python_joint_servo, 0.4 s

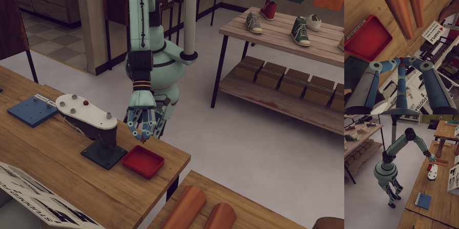R joints -41 33 109 1 -8 6, 458 432 941, 46 48 -75, 69 34 64, 8, tips 0 -12 147, 11 6 146, -10 6 146. Torso joints 283. Base. Camera 946 901 1561, -64 -47 -61, -63 77 6
arm.servo_j([-0.712, 0.571, 1.899, 0.020, -0.148, 0.112])
arm.gripper.move(0.008)
arm.move_thumb(0.000, -0.012, 0.147)
arm.move_index(0.011, 0.006, 0.146)
arm.move_middle(-0.010, 0.006, 0.146)
torso.move(0.283)
base.move(0.000, 0.000, 0.000)

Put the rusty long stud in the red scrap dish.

arm.servo_j([-0.711, 0.709, 1.903, 0.007, -0.338, 0.792])
arm.gripper.move(0.000)
arm.move_thumb(0.000, -0.001, 0.141)
arm.move_index(-0.001, -0.001, 0.139)
arm.move_middle(0.002, 0.000, 0.139)
